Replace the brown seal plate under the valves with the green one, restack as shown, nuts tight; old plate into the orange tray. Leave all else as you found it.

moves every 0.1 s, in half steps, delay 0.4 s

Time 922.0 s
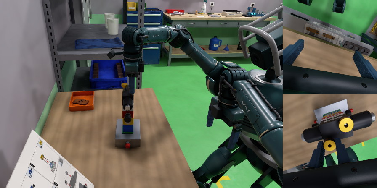C528 R492595443501600499524501597025e542552497 L570614398500600499530500405110e585583328

R497502504502612500500
R497502504500612500500
R497502504500612500500
R497502504502604500500
R497502504502566500500
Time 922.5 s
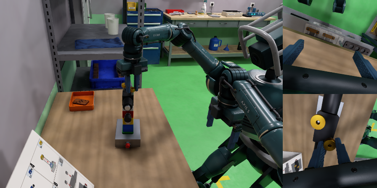C528 R492595443500600499595500530025e543551497 L570614398500600500530500405110e585583328

R499502504502524500500
hold
hold
R499502504500496500514
R499502504500486500512
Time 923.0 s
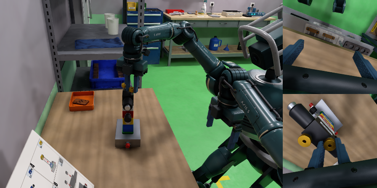C528 R492595443500600499588500452025e545548495 L570614398500600500530500405110e585583328

R500500502500448500500
R500498498502410500500
R500500500500392500500
R500500500500390500500
R500500500500390500500
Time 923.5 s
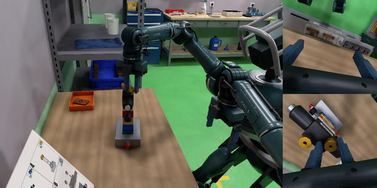C528 R491595443500600499591500459037e545549496 L569614398500600499530500405110e585583328

R500500500500388500500
R500500500500390500500
R500500500500390500500
R500500498500388500500
R500500500500390500500e493510503
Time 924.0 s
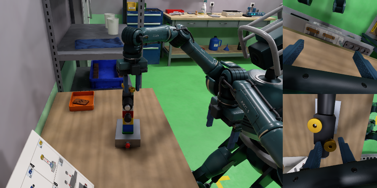C528 R492595443500600500584500553037e541554498 L569614398500600500530500405110e585583328

R500500500500390500500
R500500500500390500500
R500500500500390500500
R498500500500390500500
R500500500500388500500
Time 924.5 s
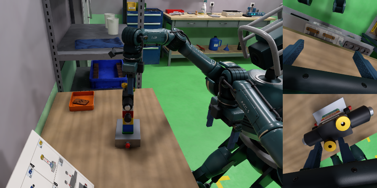C528 R491595443500600500499500600037e538558499 L569614398500600500530500405110e585583328

R500502500500390500500e494510501
R500500500500390500500
R500500500500390500500
R500500500500390498500
R500500500500388500500
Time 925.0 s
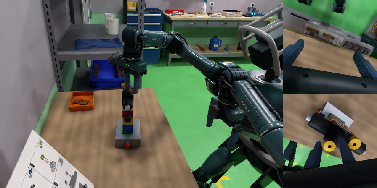C528 R491595443500600500409500542037e536562500 L569614398500600499530500405110e585583328

R500500498500390500500e496506499
R500500500500390500500
R500500500500390500500
R500500500500388500500e498502500
R500500500500388500500e502494498
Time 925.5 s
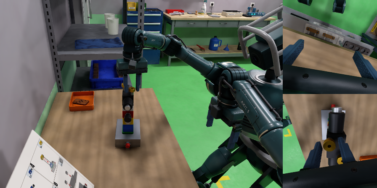C528 R491595443500600500411500454037e534565500 L569614398500600500530500405110e585583328

R500498498500390500500
R500500500500392500500
R500502500500398500464
R500502500500438500500
R500502500502488500500
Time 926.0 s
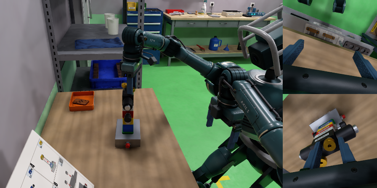C528 R492595443500600499493499400037e533565500 L569614398500600499530500405110e585583328

R500500500502546500500
R500500500500588500500e506486501
R500500500500606500500
R500500500500608500500
R500500500500610500500
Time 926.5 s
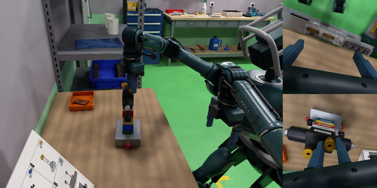C528 R491595443500600500543500410025e533567500 L569614398500600499530500405110e585583328

R500500500500610500500e508486499
R500500498500608500500
R500500498500610500500
R500500498500608500500
R498500498500608500500
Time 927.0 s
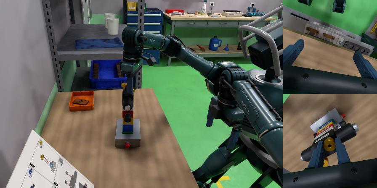C528 R491595443500600500442500419025e534564500 L569614398500600499530499405110e585583328

R498500498500610500500e511484496
R498500498500612500500
R498500498500608500500
R498500498500608500500
R498500498500610500500
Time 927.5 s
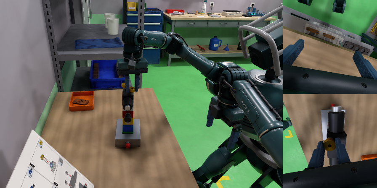C528 R492595444500600500400500506025e536560500 L570614398500600499530499405110e585583328

R496500499500610500500e511482494
R496502499500610500500
R496502499500610502500
R496502499502612500500
R496502499502612500500
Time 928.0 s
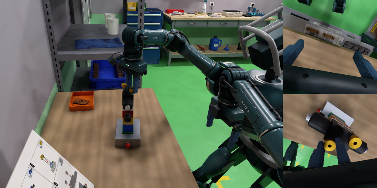C528 R492595443500600500443501582025e539557499 L570614398500600499530500405110e585583328

R496502501502612500500e516480490
R498500502500612500500
R500500500500612500500e507492497
R500500500502612500500
R500500498502612500500e500502500
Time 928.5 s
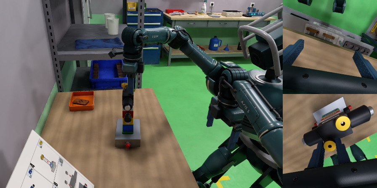C528 R491595443500600500548500588025e542553498 L569614398500600499530499405110e585583328

R500500498500606500500
R498500500500568500500
R498500502500528500500
R498500500
hold
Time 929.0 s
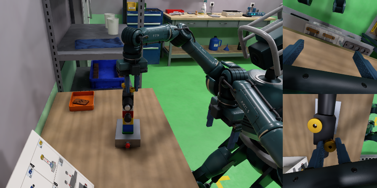C528 R492595443500600500598500517025e543551497 L570614398500600499530500405110e585583328

R498500500500502500515
R498500500500502500511
hold
hold
R500496500
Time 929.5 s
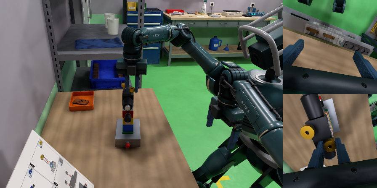C528 R492595443500600500600500497030e543551497 L569614398500600499530500405110e585583328

R500476500
R502450500500498500500
R518432499500488502500
R537428498500476500540
R559438500500470500540
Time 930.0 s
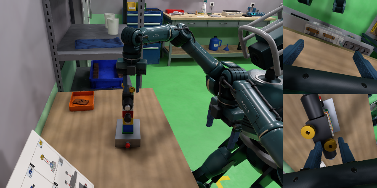C528 R491595443500600500600500497036e543551496 L569614398500600499530500405110e585583328

R575458500500468500540
R587478500500470500539
R589492499500470500500
R579504499500474498500
R565508499500478498500
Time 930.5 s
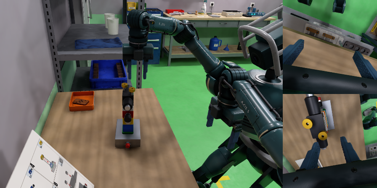C528 R503578443500600500598500517060e549545498 L569614398500600500530500405110e585583328

R536508500
R512502500
hold
hold
hold
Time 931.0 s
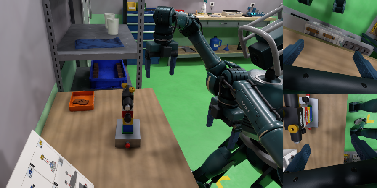C528 R521578443499600500593501537090e555542508 L569614398500600500530500405110e585583328

hold
hold
hold
hold
hold
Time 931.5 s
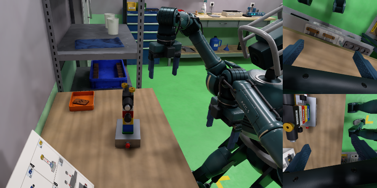C528 R522578443500600500593500537090e555542508 L569614398500600499530500405110e585583328

hold
hold
hold
hold
hold
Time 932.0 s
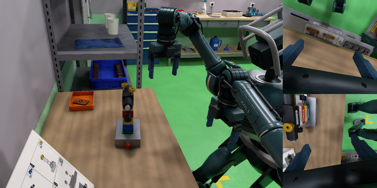C528 R522578443500600500593500537090e555542508 L569614398500600499530500405110e585583328

done
